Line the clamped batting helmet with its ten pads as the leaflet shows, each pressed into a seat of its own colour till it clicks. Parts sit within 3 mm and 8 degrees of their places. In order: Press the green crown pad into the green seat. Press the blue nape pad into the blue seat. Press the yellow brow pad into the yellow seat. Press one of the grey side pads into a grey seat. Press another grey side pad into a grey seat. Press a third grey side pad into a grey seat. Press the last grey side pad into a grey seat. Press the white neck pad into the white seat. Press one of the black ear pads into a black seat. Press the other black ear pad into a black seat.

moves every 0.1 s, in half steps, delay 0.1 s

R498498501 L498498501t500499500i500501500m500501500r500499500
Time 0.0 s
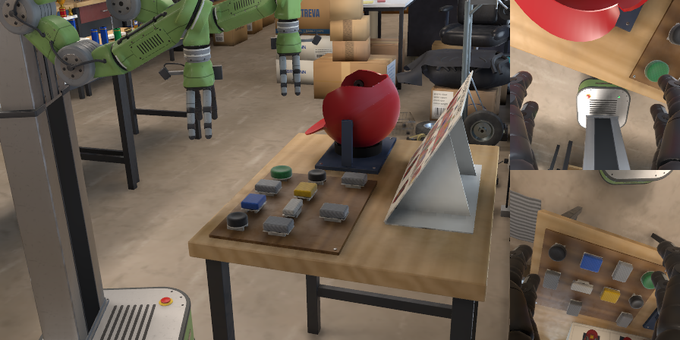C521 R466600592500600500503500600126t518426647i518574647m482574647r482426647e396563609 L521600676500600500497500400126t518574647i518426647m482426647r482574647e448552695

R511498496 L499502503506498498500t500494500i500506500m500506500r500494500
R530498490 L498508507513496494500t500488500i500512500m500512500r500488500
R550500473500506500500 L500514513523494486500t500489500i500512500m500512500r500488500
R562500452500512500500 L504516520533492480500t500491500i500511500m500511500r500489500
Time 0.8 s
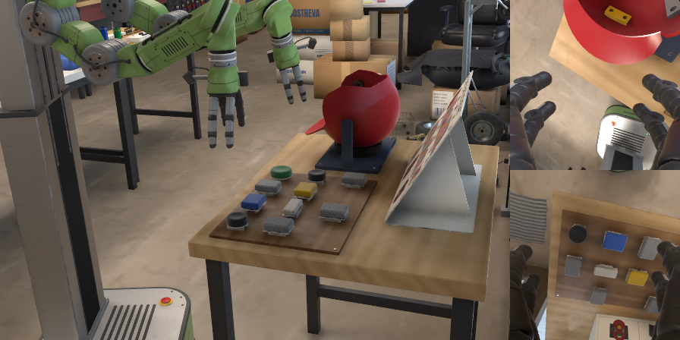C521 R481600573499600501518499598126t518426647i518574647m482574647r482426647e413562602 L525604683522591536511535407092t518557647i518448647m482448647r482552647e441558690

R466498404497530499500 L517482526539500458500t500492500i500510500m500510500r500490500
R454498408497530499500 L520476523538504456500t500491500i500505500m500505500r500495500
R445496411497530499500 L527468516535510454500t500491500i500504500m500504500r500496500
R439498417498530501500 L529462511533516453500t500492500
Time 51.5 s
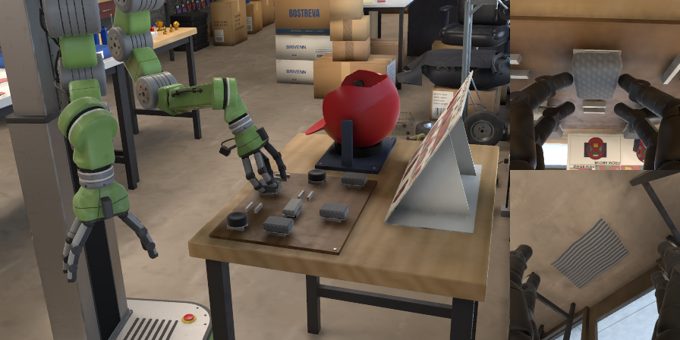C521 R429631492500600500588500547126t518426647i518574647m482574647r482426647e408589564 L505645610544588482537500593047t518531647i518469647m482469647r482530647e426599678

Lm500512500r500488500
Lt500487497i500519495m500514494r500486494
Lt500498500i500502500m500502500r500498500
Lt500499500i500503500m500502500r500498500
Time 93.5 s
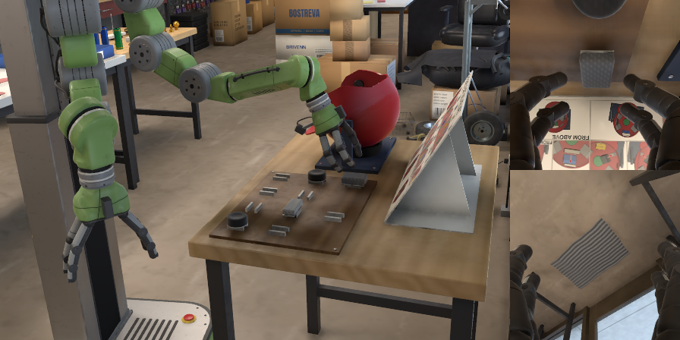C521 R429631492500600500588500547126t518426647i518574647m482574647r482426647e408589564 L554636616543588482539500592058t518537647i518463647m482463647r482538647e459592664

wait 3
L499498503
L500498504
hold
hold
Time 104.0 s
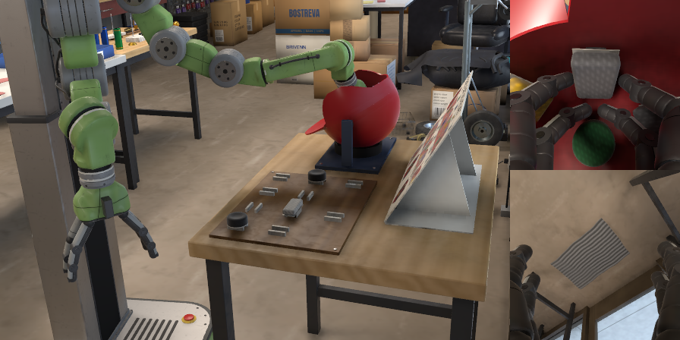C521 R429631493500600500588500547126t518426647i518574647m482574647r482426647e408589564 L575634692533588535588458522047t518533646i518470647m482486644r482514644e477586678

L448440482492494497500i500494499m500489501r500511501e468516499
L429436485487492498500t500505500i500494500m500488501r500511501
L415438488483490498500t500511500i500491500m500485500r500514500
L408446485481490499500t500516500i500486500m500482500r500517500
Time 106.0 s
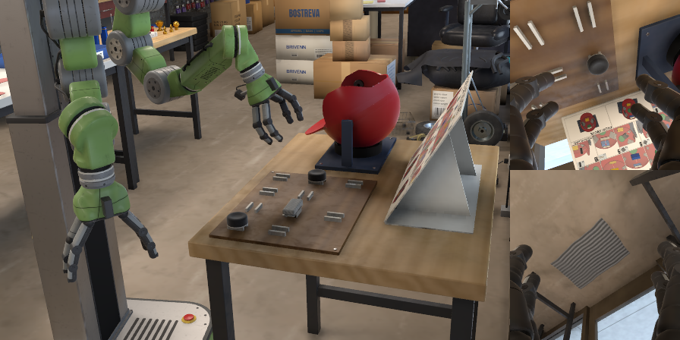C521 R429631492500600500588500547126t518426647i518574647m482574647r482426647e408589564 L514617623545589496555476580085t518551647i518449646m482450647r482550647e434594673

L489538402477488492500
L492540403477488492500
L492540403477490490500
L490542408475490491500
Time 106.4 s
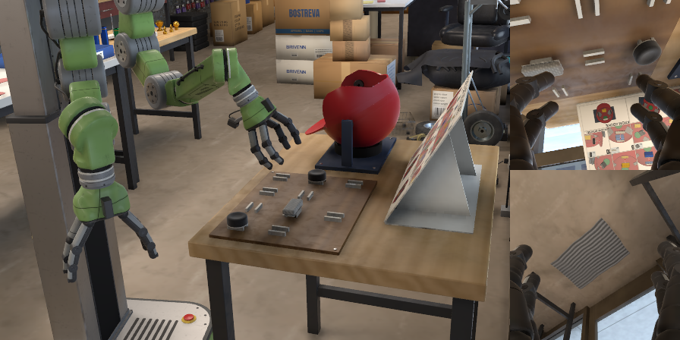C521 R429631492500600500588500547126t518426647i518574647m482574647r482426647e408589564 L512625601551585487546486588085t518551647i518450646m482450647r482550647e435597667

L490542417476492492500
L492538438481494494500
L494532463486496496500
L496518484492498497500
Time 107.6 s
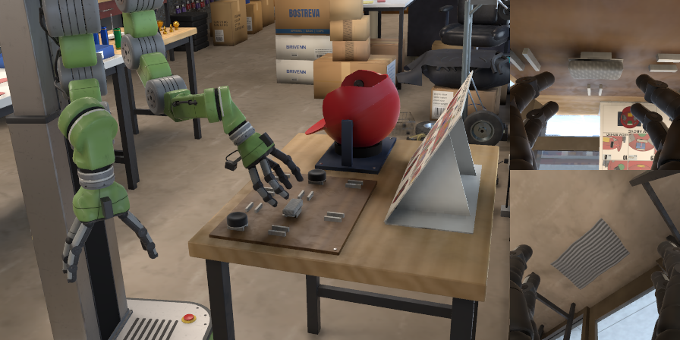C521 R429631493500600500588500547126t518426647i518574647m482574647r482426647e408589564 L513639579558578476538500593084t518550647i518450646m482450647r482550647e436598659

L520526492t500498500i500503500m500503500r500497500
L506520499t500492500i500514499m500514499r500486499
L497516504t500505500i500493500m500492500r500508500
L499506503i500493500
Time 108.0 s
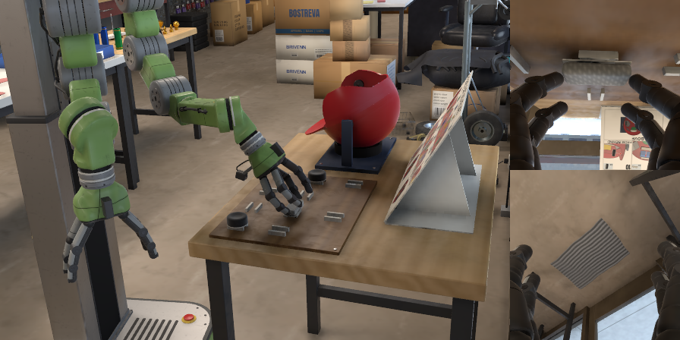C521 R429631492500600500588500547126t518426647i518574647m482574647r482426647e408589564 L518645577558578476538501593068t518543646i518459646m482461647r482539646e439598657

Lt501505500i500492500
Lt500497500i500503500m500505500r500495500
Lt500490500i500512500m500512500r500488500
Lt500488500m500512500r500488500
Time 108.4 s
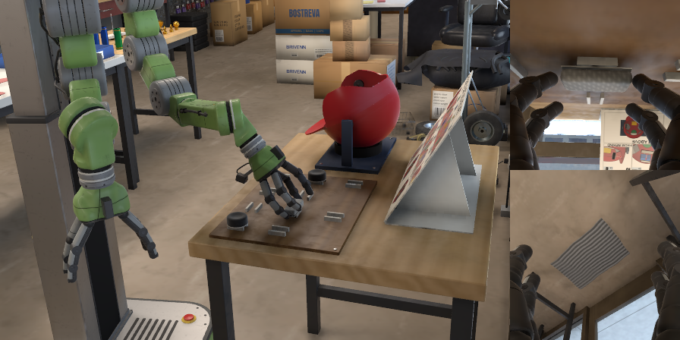C521 R429631492500600500588500547126t518426647i518574647m482574647r482426647e408589564 L518646577558578476538501593076t519546646i518454646m482456647r482544646e439598657

Lt500492500i500507500m500511500r500489500
Lt500489498i500518497m500514497r500486497
Lt500477494i500537490m500529490r500471490
Lt500467490i500549482m500537482r500463482
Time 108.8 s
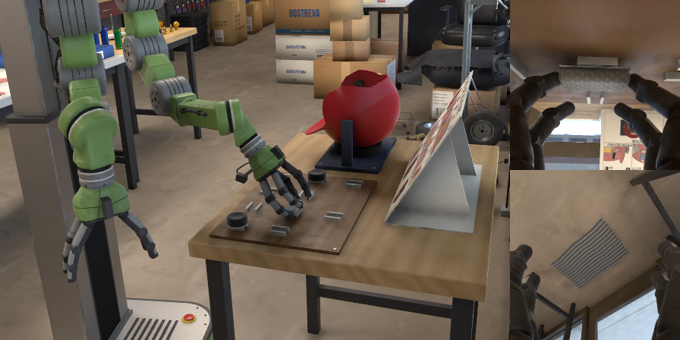C521 R429631492500600500588500547126t518426647i518574647m482574647r482426647e408589564 L518646577558578476538501593066t518540647i518458647m482471646r482528646e439598657

Lm500528487r500472487
Lt500462488i500553479m500517492r500483492
Lm500515494r500486494
hold
L499494503
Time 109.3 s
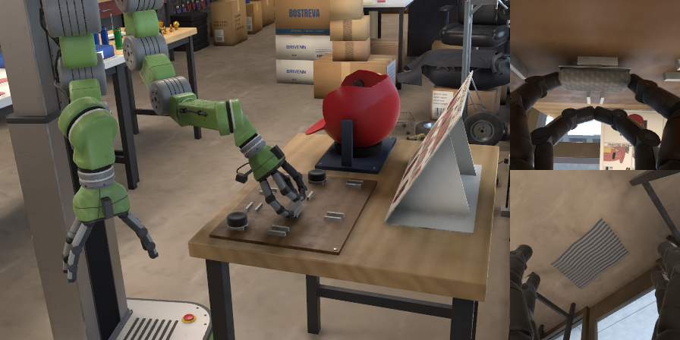C521 R429631492500600500588500547126t518426647i518574647m482574647r482426647e408589564 L518646577558578476538501593063t518539646i518460646m482495638r482505638e439598657

L500478504497498499500
L503458510492494502500r500484492
L510446524479486507500
L520440542466478513500
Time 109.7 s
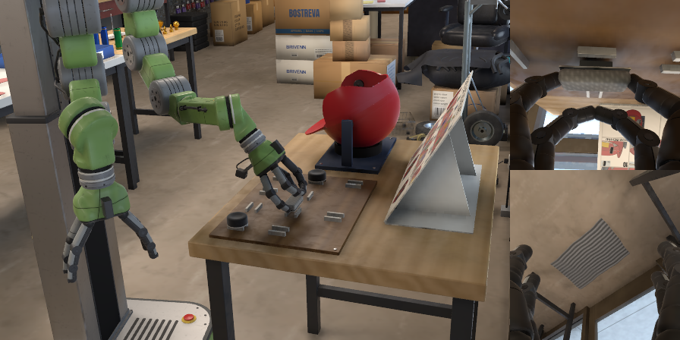C521 R429631492500600500588500547126t518426647i518574647m482574647r482426647e408589564 L519641578558577475536504593063t518539646i518460646m482495639r482505639e439598658

L527436556459472517500
L532434560453470518500
L532434565453472518500
L533432566454472520500
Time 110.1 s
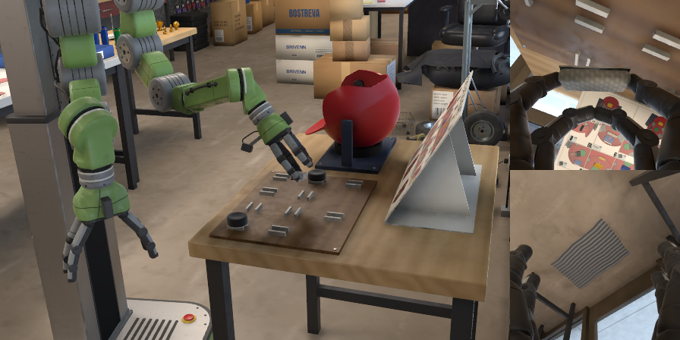C521 R429631493500600500588500547126t518426647i518574647m482574647r482426647e408589564 L524628588555575463515535592063t518538646i518460646m482495639r482505639e438598666

L534432568454472520500
L534432573454472520500
L533432575454472520500
L534430577455472522500
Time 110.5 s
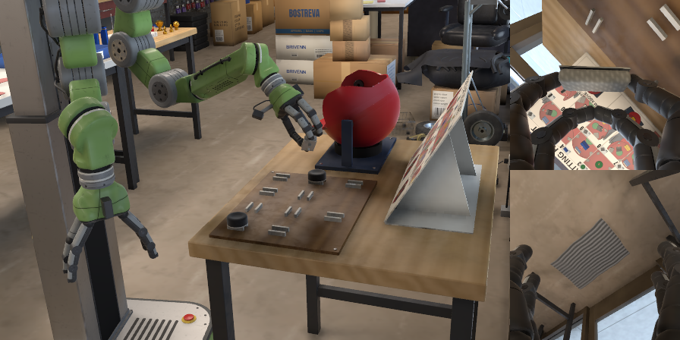C521 R429631492500600500588500547126t518426647i518574647m482574647r482426647e408589564 L532613603554567449489565575063t518538646i518460646m482495639r482505639e437596674

L533430580455470522500
L534434582457470521500
L535436583456472519500
L534440586454472520500
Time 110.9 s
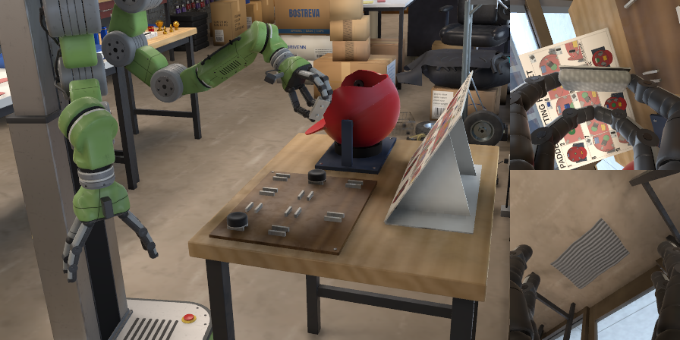C521 R429631492500600500588500547126t518426647i518574647m482574647r482426647e408589564 L539597619556557440463582543063t518538646i518460646m482495639r482505639e438594679

L533444589454470520500
L534448591456468519500
L535458588456470519500
L535466588455470517500
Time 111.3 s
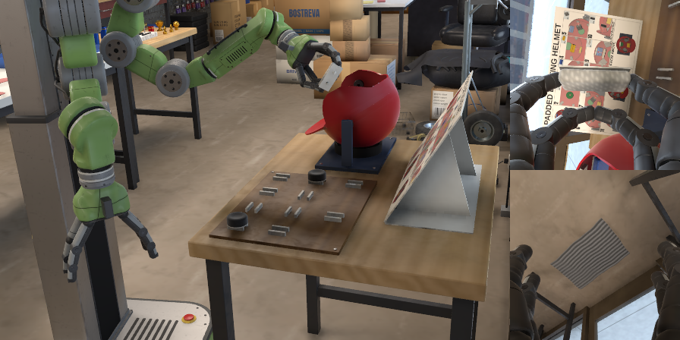C521 R429631492500600500588500547126t518426647i518574647m482574647r482426647e408589564 L547585638562544435445583504063t518538646i518460646m482495639r482505639e439591683

L537478587455468517500
L538488584455468517500
L537504578455470517500
L537518573455470517500
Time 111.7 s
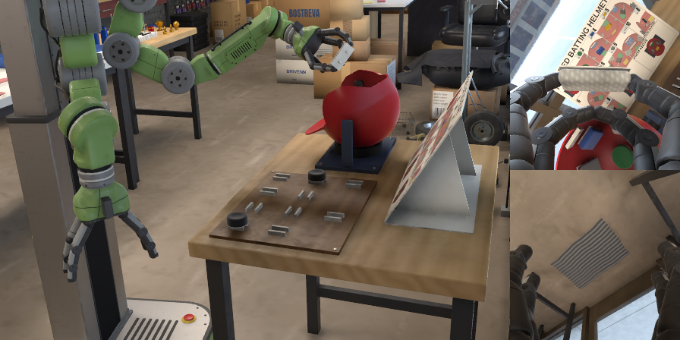C521 R429631493500600500588500547126t518426647i518574647m482574647r482426647e408589564 L556579657572531438438569463063t518538646i518460646m482495639r482505639e441591687

L539532565455468517500
L540546558455468517500
L541566548455468517500
L542580537455468517500
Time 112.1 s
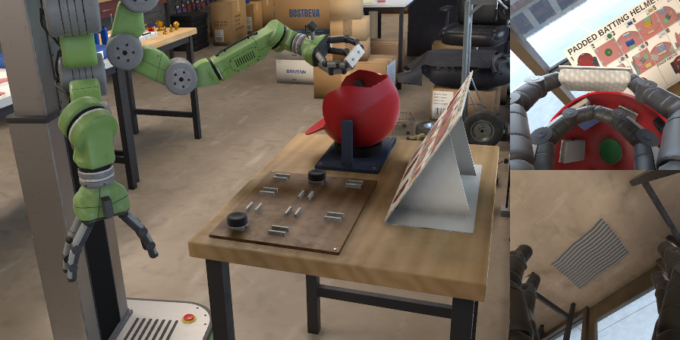C521 R429631493500600500588500547126t518426647i518574647m482574647r482426647e408589564 L565586672581522446442541430063t518538646i518460646m482495639r482505639e442592690

L539590522458470515500
L533590512464472512500
L524574503473478510500
L515552499482486505500
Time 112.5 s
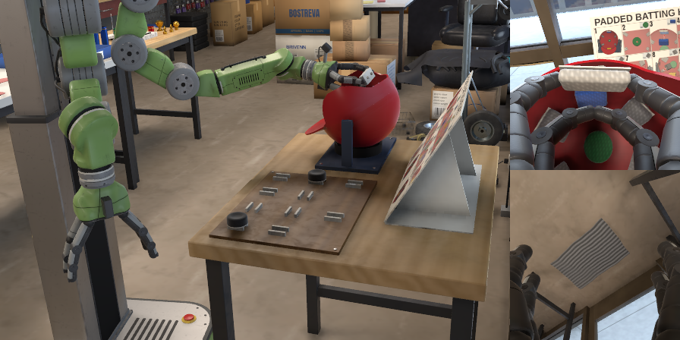C521 R429631493500600500588500547126t518426647i518574647m482574647r482426647e408589564 L575604678589516458457509410063t518538646i518460646m482495639r482505639e443596689

L505526497490494503500
hold
hold
L498500501502498499500
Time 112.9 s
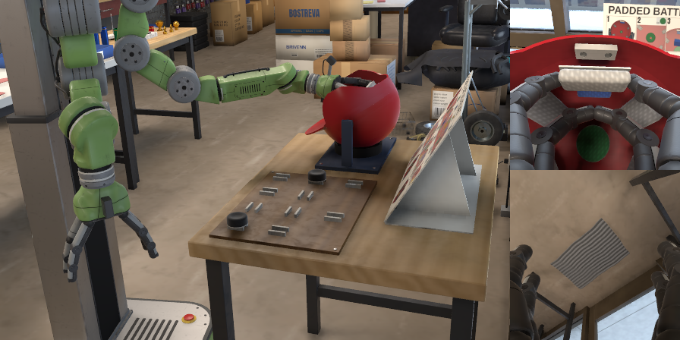C521 R429631493500600500588500547126t518426647i518574647m482574647r482426647e408589564 L577611678591516462462499407063t518538646i518460646m482495639r482505639e444598689

hold
L500498500500500500500
hold
L500498500
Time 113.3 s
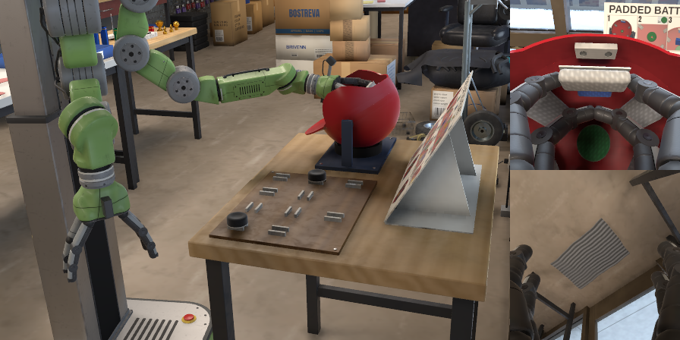C521 R429631493500600500588500547126t518426647i518574647m482574647r482426647e408589564 L577611678592516463463500407063t518538646i518460646m482495639r482505639e444598689

L512498493
L527498486499500503500
L527494488
L519492492
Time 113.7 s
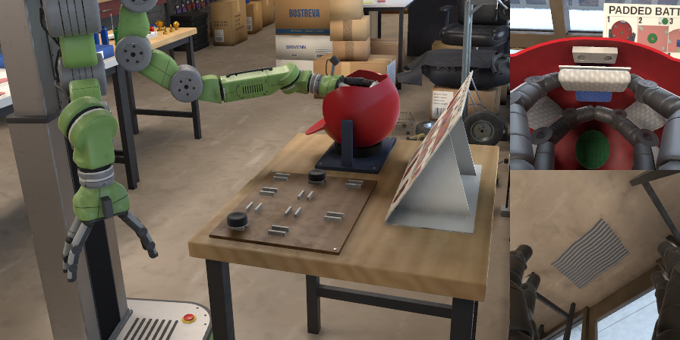C521 R429631493500600500588500547126t518426647i518574647m482574647r482426647e408589564 L580611676591516463463499407063t518538646i518460646m482495639r482505639e447597688

L510492497
hold
hold
hold
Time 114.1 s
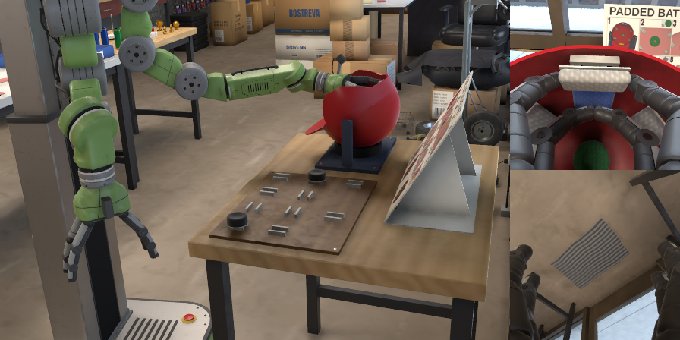C521 R429631493500600500588500547126t518426647i518574647m482574647r482426647e408589564 L583610675591517463463499407063t518538646i518460646m482495639r482505639e449596688

hold
hold
L502498499
L504494498
L506492499
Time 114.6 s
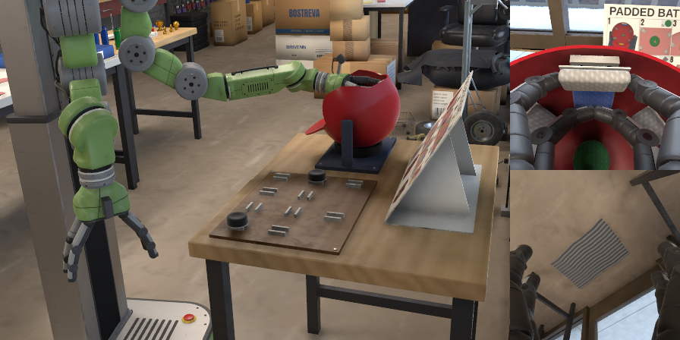C521 R429631493500600500588500547126t518426647i518574647m482574647r482426647e408589564 L584610675591517463463499407063t518538646i518460646m482495639r482505639e450596688

L508492498
L510492497
L512490496
L513488495
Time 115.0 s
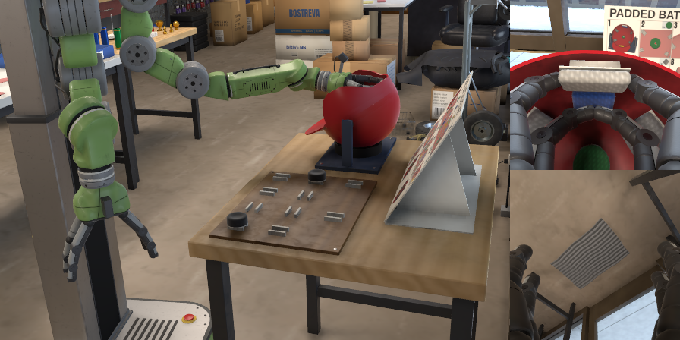C521 R429631493500600500588500547126t518426647i518574647m482574647r482426647e408589564 L585609675591517463463499407063t518538646i518460646m482495639r482505639e451595688

L517486493502500499500
hold
L518484495
hold
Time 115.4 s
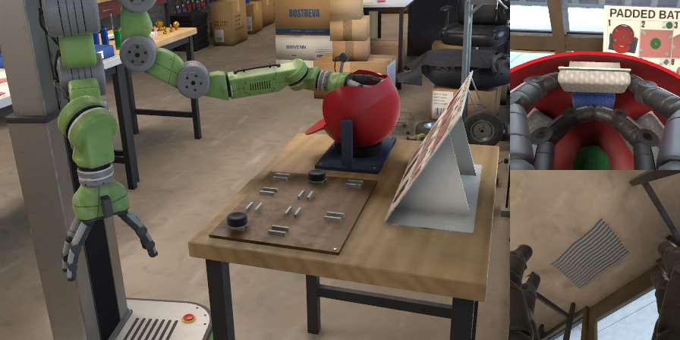C521 R429630493500600500588500547126t518426647i518574647m482574647r482426647e408589564 L585609674591517463463499407063t518538646i518459646m482495639r482505639e452595688

L515488494
L504494500
L495500503
L493502504
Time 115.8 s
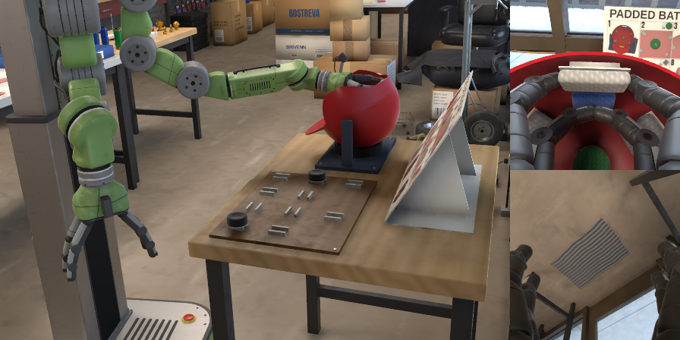C521 R429630493500600500588500547126t518426647i518574647m482574647r482426647e408589564 L585609674591517463463499407063t518538646i518459646m482495639r482505639e451595688

L492502502501500502500
hold
hold
hold
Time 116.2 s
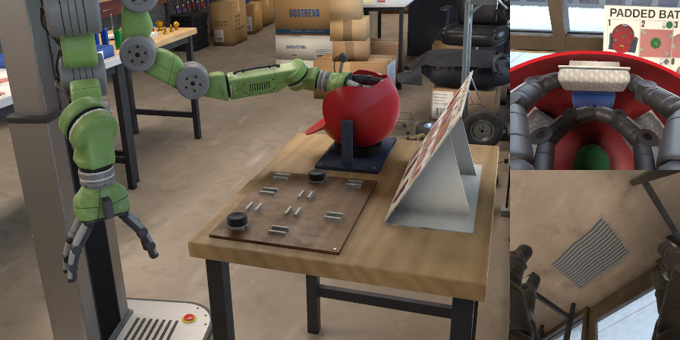C521 R429631492500600500589500547126t518426647i518574647m482574647r482426647e408589564 L585609674591517463463499407063t519538646i518459646m482495639r482505639e451595688

Lt500471493i500542488m500512494r500488494
L496502502t500490498i500515498m500504498r500496498
L496500502t500501500i500500501m500499500r500501500
L496500502t500501500i500499500m500499500
Lt500501500i500499500m500499500r500501500
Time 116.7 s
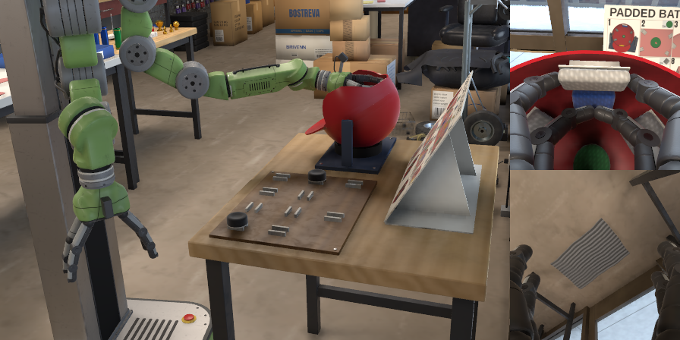C521 R429631493500600500588500547126t518426647i518574647m482574647r482426647e408589564 L585609675591517463463500407067t519540646i518457647m482493640r482507640e451595688

L493500504t500502500i500499500m500498500r500502500
L480500508t500505500i500495500m500492502r500508502
L465496514502502499500t500511500i500489500m500476505r500524505
L449480518512506493500t500508500i500491500m500469506r500531506
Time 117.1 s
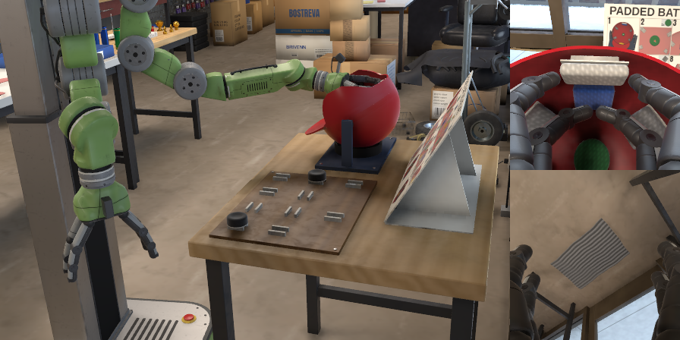C521 R429631493500600500588500547126t518426647i518574647m482574647r482426647e408589564 L582609676591518463463500407074t519544646i518454647m482488641r482511641e449596688

L440462520523510488500t500498500i500501500m500478504r500522504
L449440506533516480500t500493501i500507500m500488502r500512502
L464422492542522476500t500492501i500508500r500504501
L474418477544526472500t500494500i500506499m500498500r500503500
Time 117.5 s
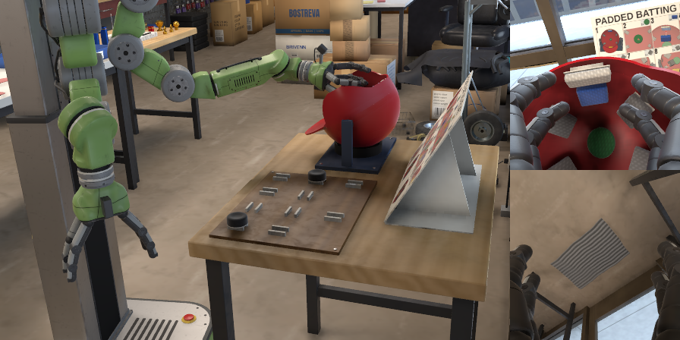C521 R429631493500600500588500547126t518426647i518574647m482574647r482426647e408589564 L571599678590516458456522413076t519544647i518453647m482462647r482537646e440597688

L480422466546526471500i500505500r500502500
L483432455545526469500i500505500m500499500
L483438446543526470500
L481448438541526471500
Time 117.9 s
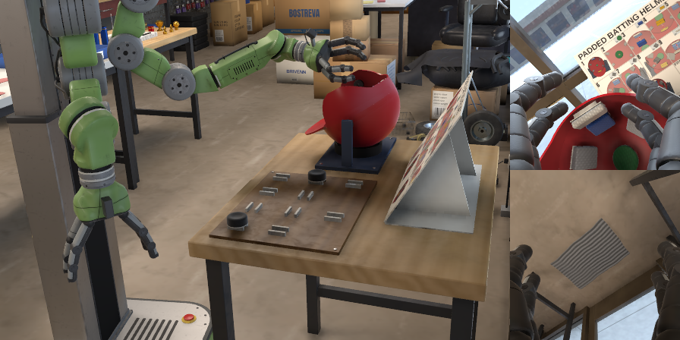C521 R429631493500600500588500547126t518426647i518574647m482574647r482426647e408589564 L566584669584513447450559436065t519540647i518459647m482461647r482539646e440596689

L478458432540528470500
L476470424540528468500
L471482420540526468500
L467494416540526470500
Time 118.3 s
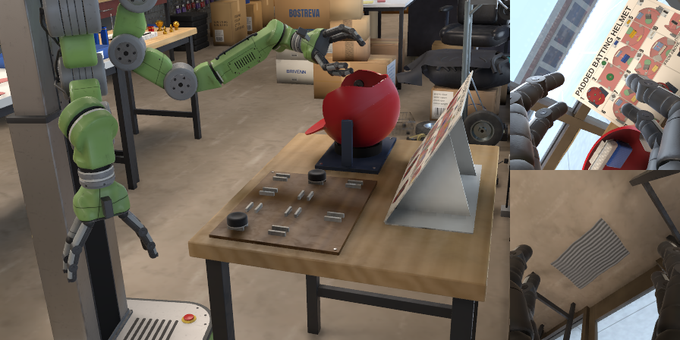C521 R429631493500600500588500547126t518426647i518574647m482574647r482426647e408589564 L561576652575513435458585468064t519540647i518460647m482461647r482539646e442595687

L460504412540526470500
L454514409540528468500
L450522409540528468500
L445532409538528469500
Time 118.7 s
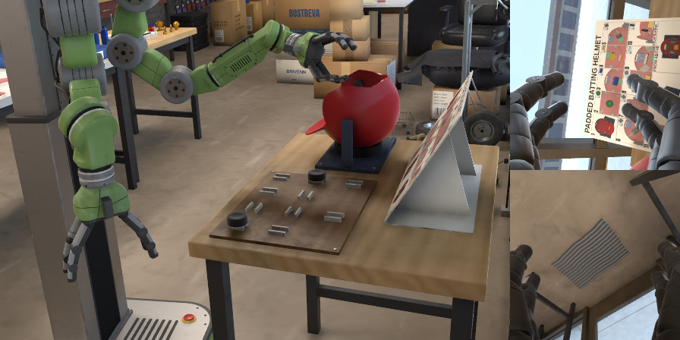C521 R429631493500600500588500547126t518426647i518574647m482574647r482426647e408589564 L552578632565518426478597504064t519540647i518460647m482461647r482539646e441597684

L441540409537528467500
L435548410537528467500
L428552416538526469500
L424556420538526469500
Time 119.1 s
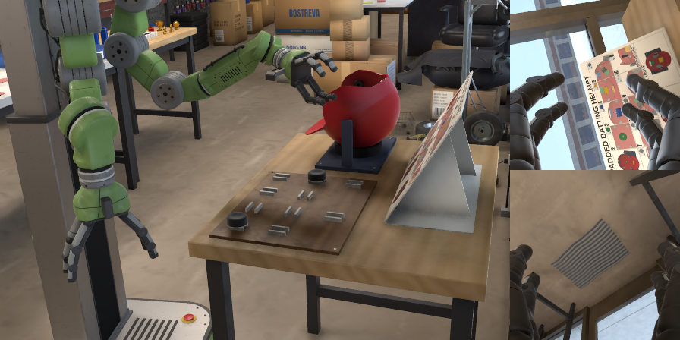C521 R429631492500600500588500547126t518426647i518574647m482574647r482426647e408589564 L539588612555525420506594534064t519540647i518460647m482461647r482539646e436600681

L423558423538528469500
L421560428538528469500
L417562433538528469500
L414562439538528469500
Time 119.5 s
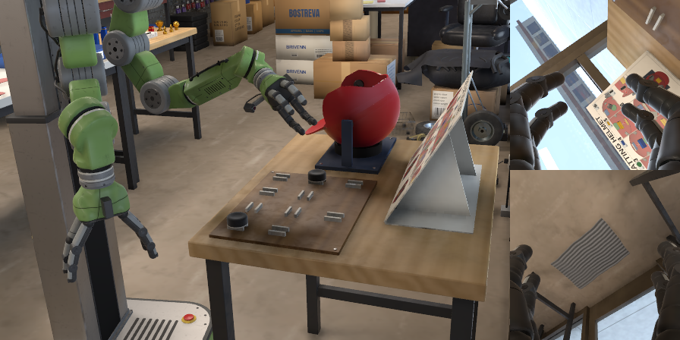C521 R429631492500600500588500547126t518426647i518574647m482574647r482426647e408589564 L521601595547536419536575555064t519540647i518460647m482461647r482539646e429603680

L413562442538528469500
L411562447538528469500
L411562452538528469500
L412560458538530469500
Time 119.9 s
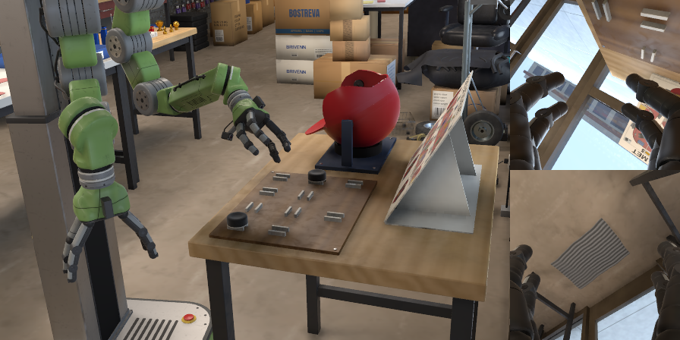C521 R429631492500600500588500547126t518426647i518574647m482574647r482426647e408589564 L502616582541549423563545563064t519540647i518460647m482461647r482539646e423604682

L413560464539530471500
L420556472535528472500
L432552477530526475500
L451544485522520482500
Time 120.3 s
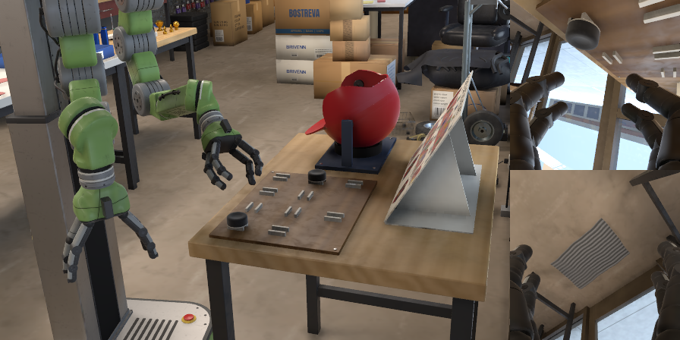C521 R429631492500600500588500547126t518426647i518574647m482574647r482426647e408589564 L484629574538561430583512555064t519540647i518460647m482461647r482539646e421605683

L469532494514514488500
L486516499506508494500
hold
hold
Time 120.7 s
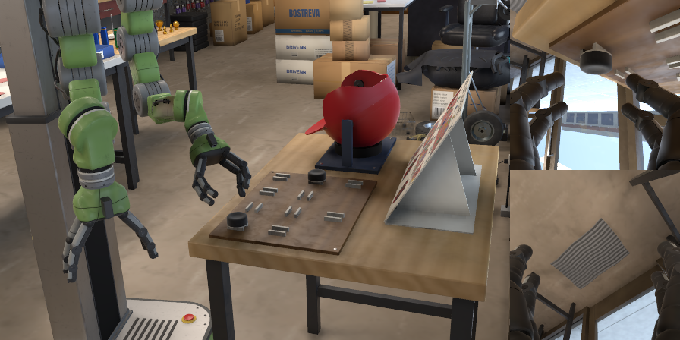C521 R429631492500600500588500547126t518426647i518574647m482574647r482426647e408589564 L478635572537564433588500548064t519540647i518460647m482461647r482539646e421606683

L499498503500500500500
L500500500
L508510485
L517520468t500497500i500503500m500503500r500497500
L522524461t500495500i500505500m500505500r500495500
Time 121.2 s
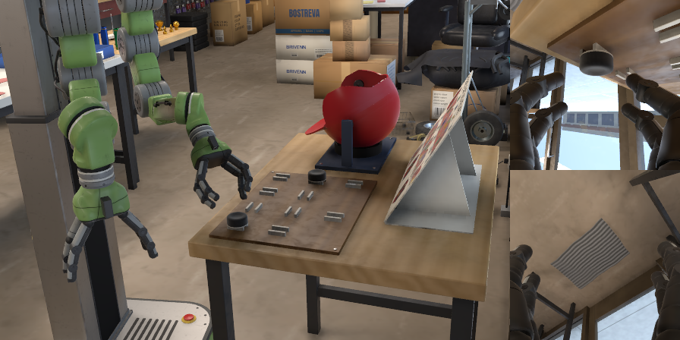C521 R429631493500600500588500547126t518426647i518574647m482574647r482426647e408589564 L480637570536564433588500548064t519540647i518460647m482461647r482539646e422606682

L522526464i500505500
L513526477t500492499i500512498m500512498r500488498
L504524491500500500500t500499500i500502500m500501500r500499500
L500514500
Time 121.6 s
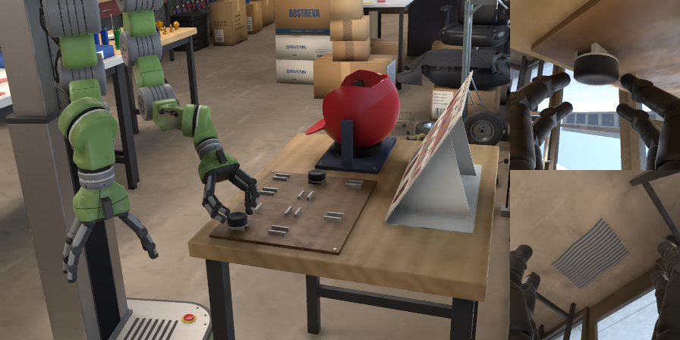C521 R429631492500600500588500547126t518426647i518574647m482574647r482426647e408589564 L484643563536564433588500548048t519532646i518469646m482469646r482531646e426606674

hold
hold
Lt500497500i500503500m500503500r500497500
Lt500491500i500509500m500509500r500491500
Lt500488500i500512500m500512500r500488500
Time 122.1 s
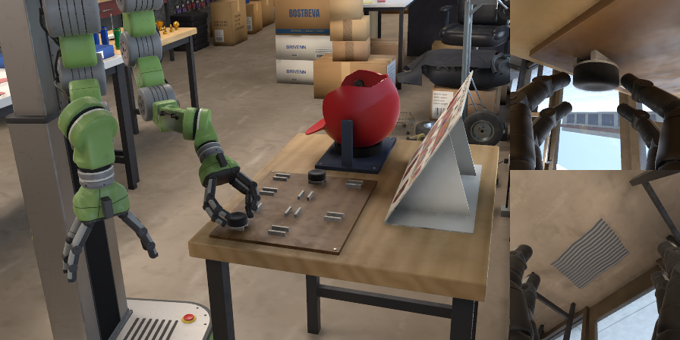C521 R429631492500600500588500547126t518426647i518574647m482574647r482426647e408589564 L484644563536564433588500548051t519534647i518466647m482466647r482534646e426607674

Lt500488500i500512500m500512500r500488500
Lt500499500i500503499m500501500r500499500
Lt500488496i500521493m500514495r500486495
Lt500476490i500537484m500529486r500472487
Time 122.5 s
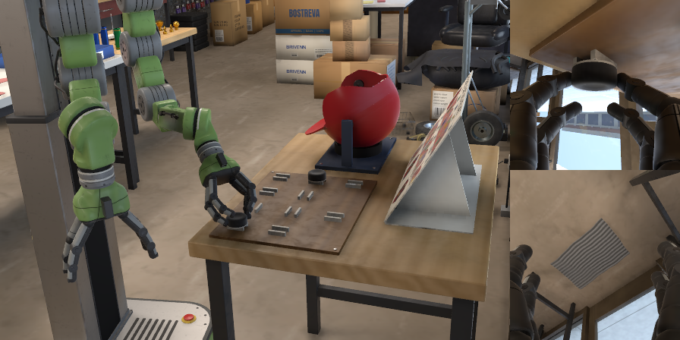C521 R429631492500600500588500547126t518426647i518574647m482574647r482426647e408589564 L484644563536564433588500548042t519528648i518470648m482478647r482522646e426607674

Lt500467485i500546476m500538478r500462479
Lm500526485r500474485
Lt500465484i500549474m500522487r500478487
Lm500521488
